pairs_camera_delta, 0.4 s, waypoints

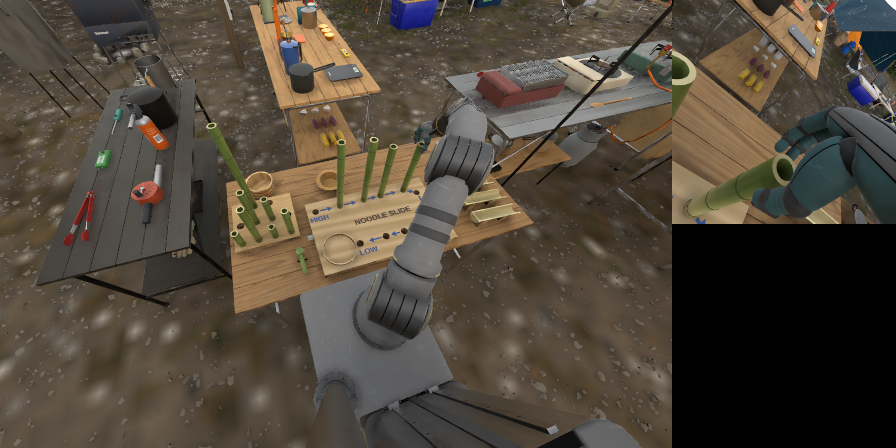R 301 -281 803, -2 51 86, -15 -85 50, 40, tips 13 13 104, 18 65 105, 3 65 105. Base. Head -17 59. Camera 817, 0 -52 -86

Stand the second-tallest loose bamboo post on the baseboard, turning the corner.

position x=-53 y=-18 z=-60 rotation rx=-0.4 ry=-3.4 rz=-0.3 grip=-1 thumb thumb_x=+0 thumb_y=+0 thumb_z=+0 index index_x=+0 index_y=-1 index_z=+0 middle middle_x=+0 middle_y=+0 middle_z=+0 | base forward=+0 left=+0 turn_left=+0.0 | head pan=+0.1 tilt=+0.0
